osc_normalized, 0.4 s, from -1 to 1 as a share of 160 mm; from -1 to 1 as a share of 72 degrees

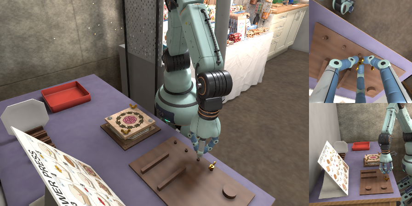R 246 395 56, 0 0 -100, -1 100 0, 10, tips 0 -14 147, 10 6 146, -12 7 146. Base. Camera 690 650 560, -56 -62 -54, -75 66 1

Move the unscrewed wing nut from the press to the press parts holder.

[-0.003, -0.002, -0.064, 0.000, 0.000, 0.000, 1.00, 0.000, 0.000, 0.000, 0.000, 0.000, 0.000, 0.000, 0.000, 0.000, 0.000, 0.000, 0.000]
